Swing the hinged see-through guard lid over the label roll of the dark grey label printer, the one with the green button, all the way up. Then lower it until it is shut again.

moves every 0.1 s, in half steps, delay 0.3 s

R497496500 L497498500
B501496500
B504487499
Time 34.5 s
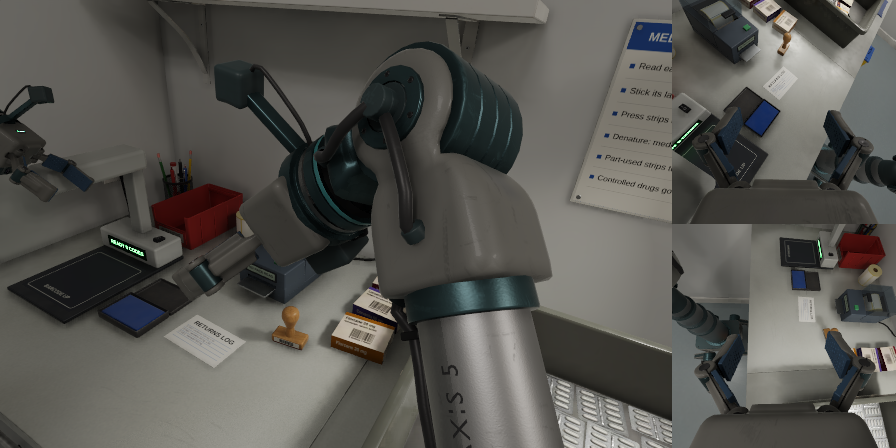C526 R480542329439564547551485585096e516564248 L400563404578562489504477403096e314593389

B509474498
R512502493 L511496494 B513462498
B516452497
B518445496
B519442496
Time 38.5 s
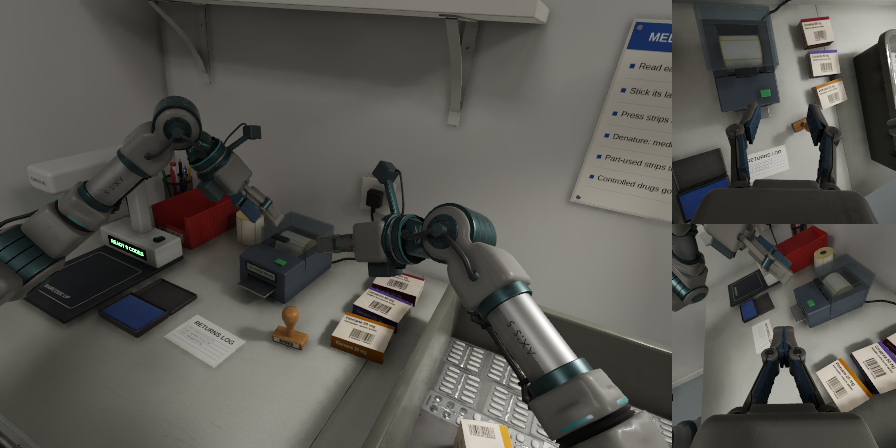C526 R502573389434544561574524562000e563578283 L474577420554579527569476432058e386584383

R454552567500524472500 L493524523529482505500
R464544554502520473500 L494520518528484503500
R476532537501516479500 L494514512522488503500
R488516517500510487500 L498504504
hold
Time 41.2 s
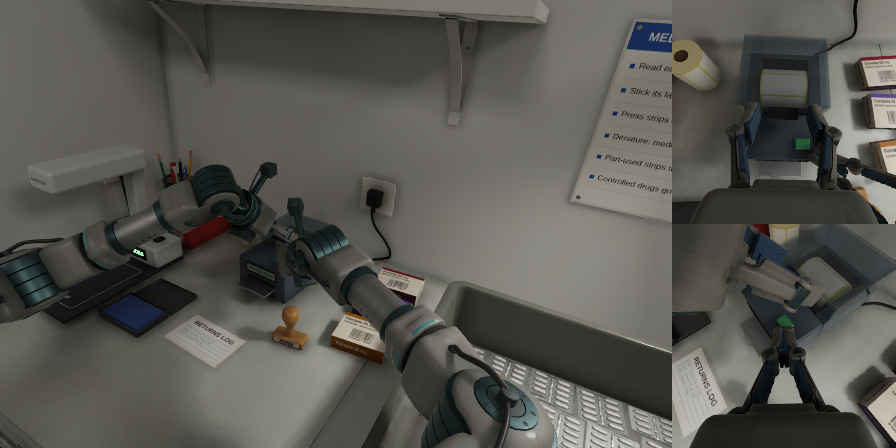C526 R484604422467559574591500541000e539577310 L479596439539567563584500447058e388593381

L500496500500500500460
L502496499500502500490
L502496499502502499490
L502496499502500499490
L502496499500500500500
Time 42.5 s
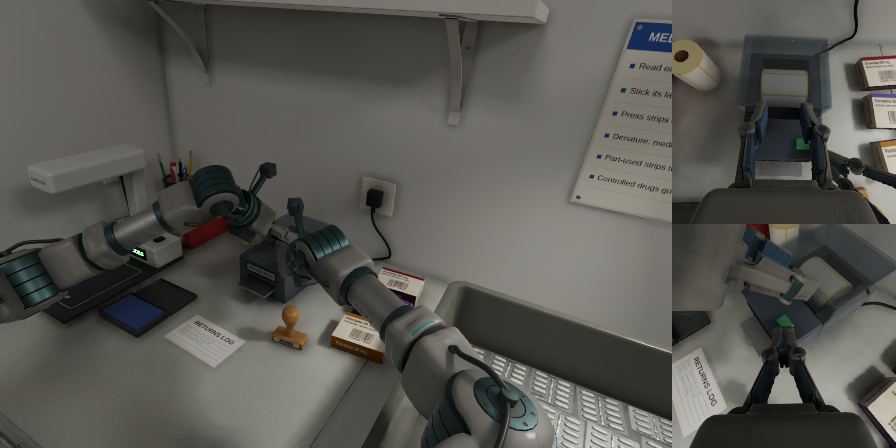C526 R484604422467559574591500541000e539577310 L479596439540567563584500446039e388593381

L511460514
L514458517
L518454526503500498500
L525450534506500495500
L528452542511500494500
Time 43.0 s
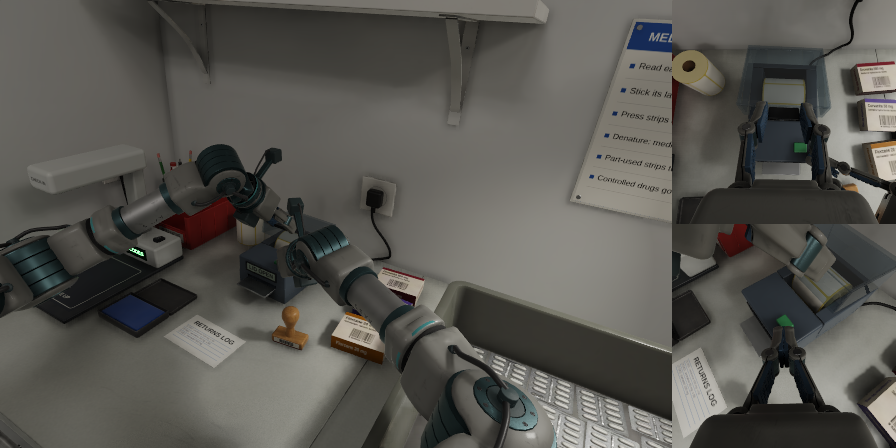C526 R484604422467559574591500541000e539577310 L480590441538570560584500446040e392588382

L532458546514500492500
L535466551515500490500
L538474554515500490500
L539484559517500492500
L539494559518500491500
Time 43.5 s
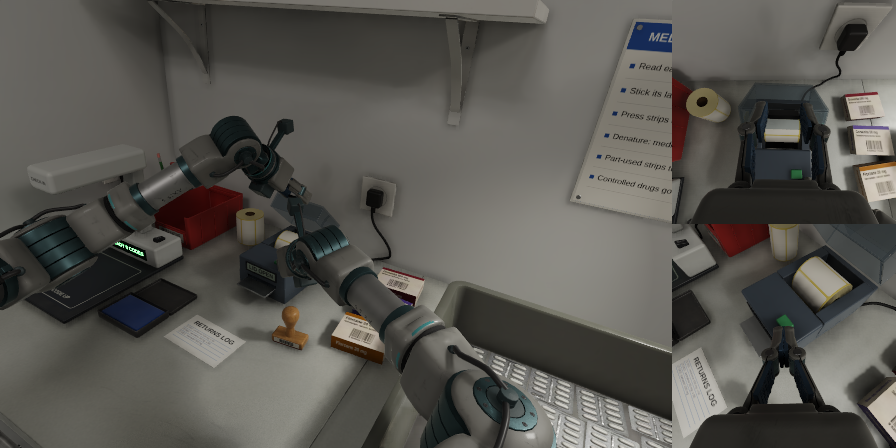C526 R484604422467559574591500541000e538577310 L487576452542564565584500446040e401579383

L538504554515498490500
L535510551514498492500
L531516542512500493500
L525518534511500494500
L517514522
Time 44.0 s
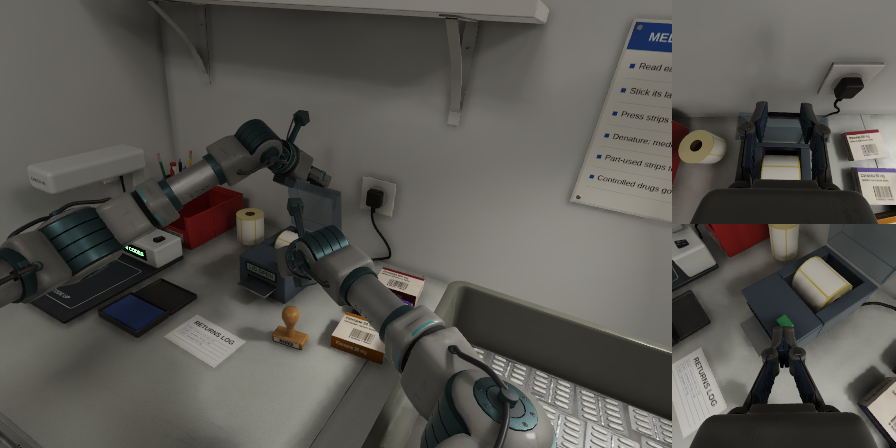C526 R484604422467559574591500541000e539577310 L496573467546551572584500446040e412574381

L510510513502500499500
L505506503
hold
hold
L497500492500500500500
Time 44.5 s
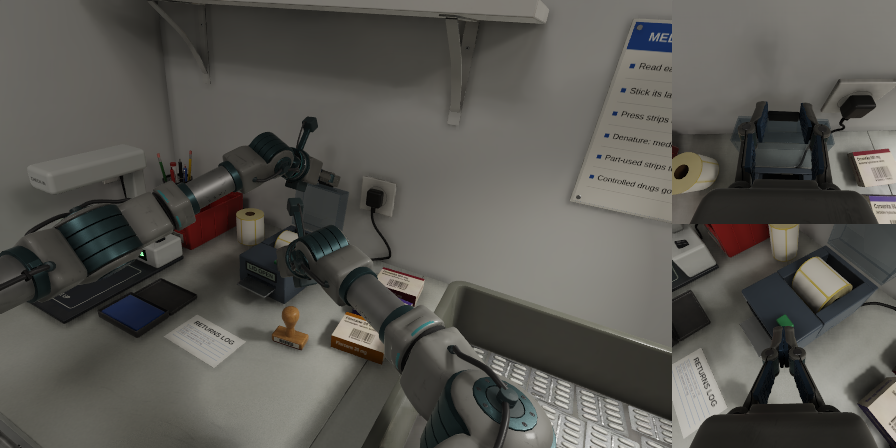C526 R484604422467558574591499541000e538577311 L502576475548544576584500446040e422571378

L491494482498500501500e475506510
L481488467494500505500
L473484453488500507500
L466490445485500510500
L465496441485502510500
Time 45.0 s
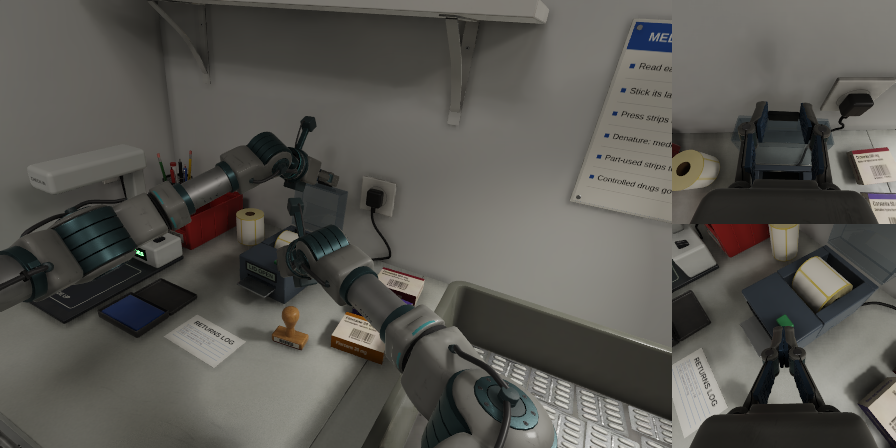C526 R484604422467559574591500541000e539577310 L500575473548545576585500447040e418572379

L464504439485500510500
L464512439483500511500
L467522442483502511500
L469530445485500510500
L470540450486500508500
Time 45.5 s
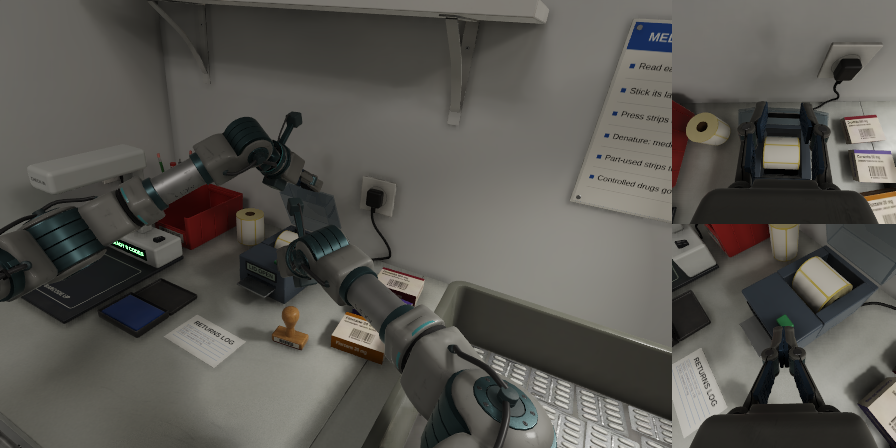C526 R484604422467559574591500541000e539577310 L491574458544557569585500447040e405575382

L474544454488502507500
L479548461489500506500
L484548470491500505500
L489544476497500502500
L492540481502500499500
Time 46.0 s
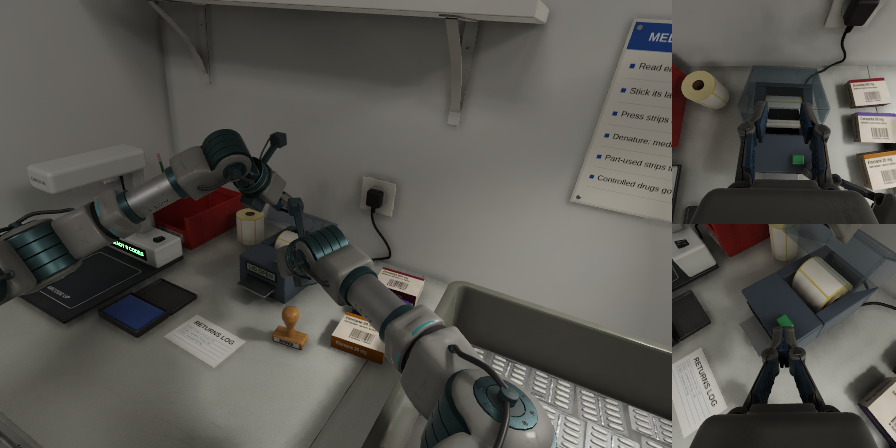C526 R484604422467559574591500541000e538577310 L482584444539568562584500446040e394581383

L494534487505500496500
L497524490508500497500
L498520491506500498500
L498522491503500498500
L499514493502500499500
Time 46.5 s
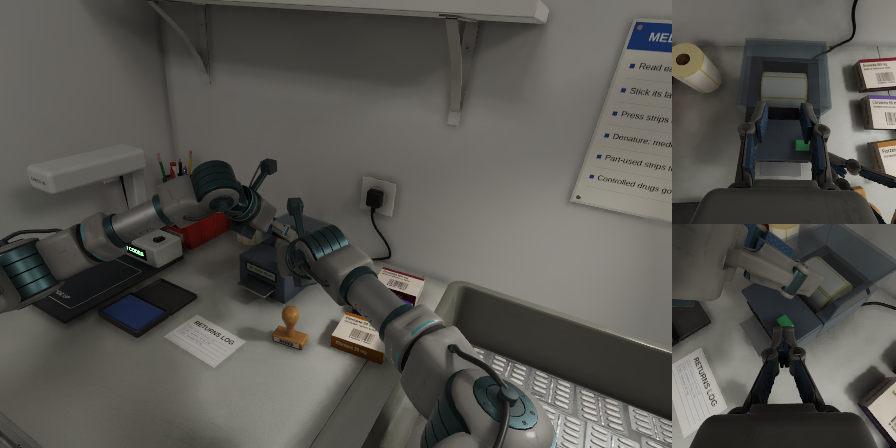C526 R484604422467559574591500541000e539577310 L479595440540566563584500446039e387589382

hold
hold
R500514497 L502506496494500505518
R501508494 L503500498489500506500
R501498492 L503488500
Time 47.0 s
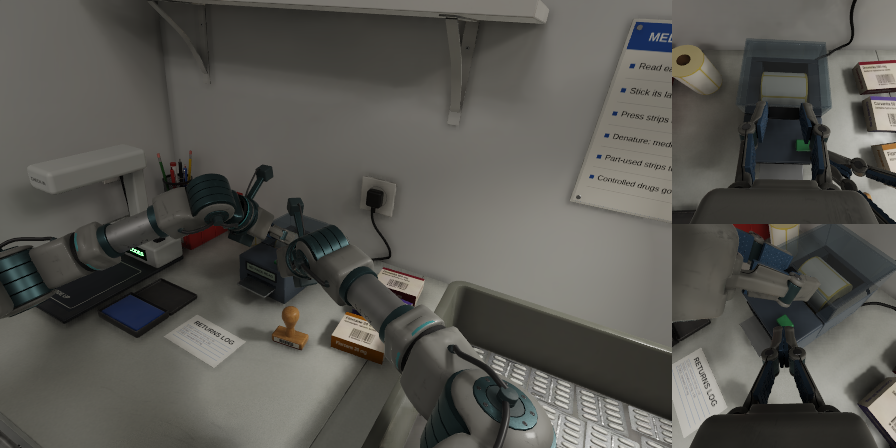C526 R484604422467559574591500541000e538577310 L478596439542562566584500446039e384592381

R505484483 L499482496497500502500
R514462463 L491474482
R525444444500500500540 L481462467500500500538
R532440431500500500540 L473450453
R534440424500500500540 L467442442
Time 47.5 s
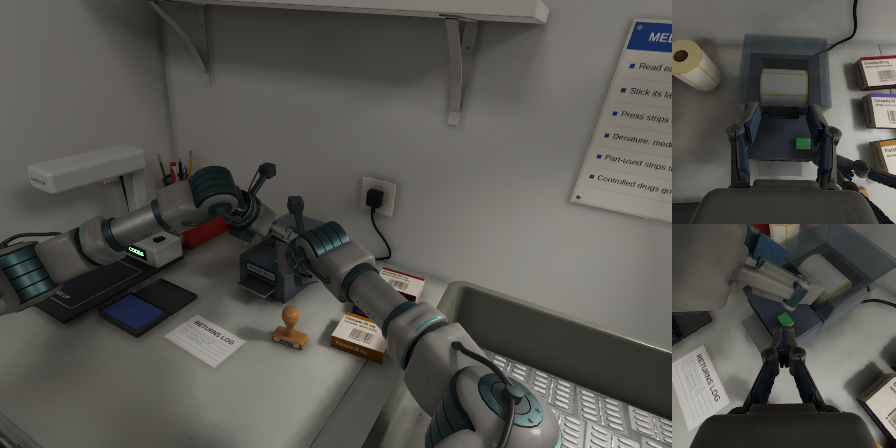C526 R485602420467560573591500541000e539575310 L478595439540567563584500446058e386590381

R534442424500500500540 L463438437
R532448428500498500540 L464442439
R523460446500498500540 L471454451
R517472463500500500540 L480468465
R509488483498500501540 L489482483
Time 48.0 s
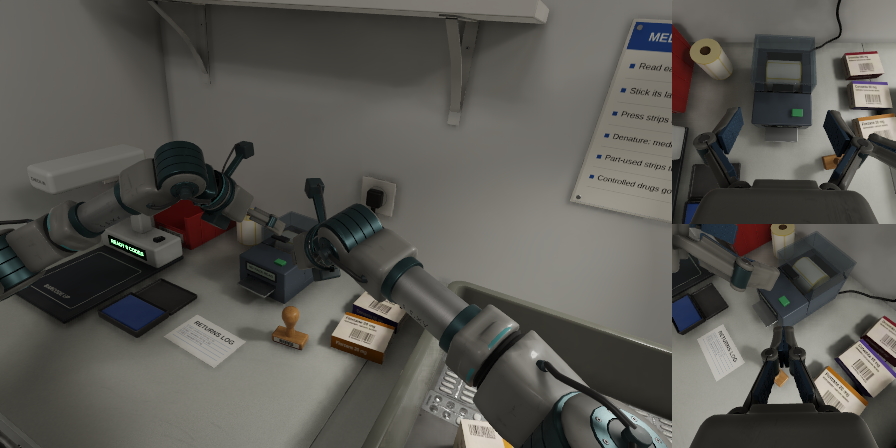C526 R493587401468560573591500540001e554569297 L470582425540566563584500446096e379586382

R502494493498500501540
R500498497500500500532
hold
hold
hold
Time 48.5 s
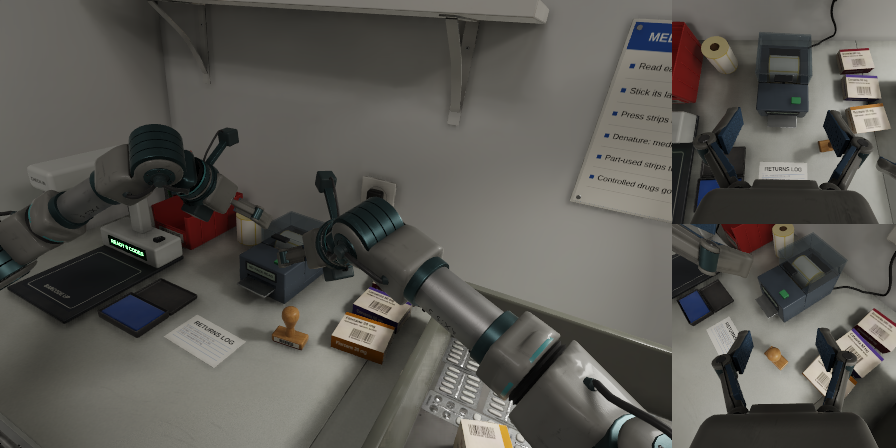C526 R496582395467560573591500541086e559566291 L466576419540567563584500446096e377583382

hold
hold
hold
hold
hold
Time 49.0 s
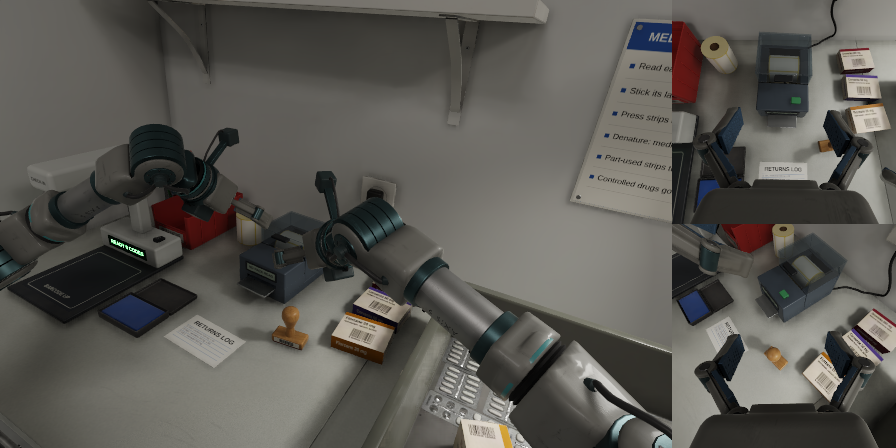C526 R496582395467560573591500541096e559567291 L466576419540567563584500446096e377583382

hold
hold
hold
hold
hold
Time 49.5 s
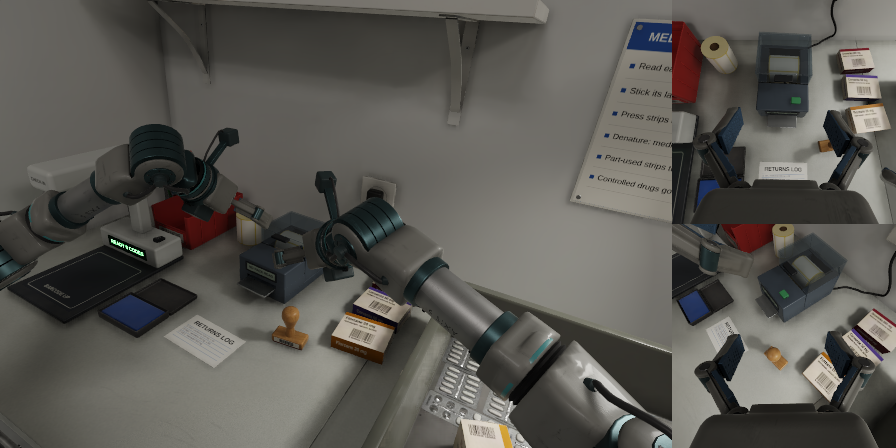C526 R496582395467560573591500541096e559567291 L466576419540567563584500446096e377583382

done
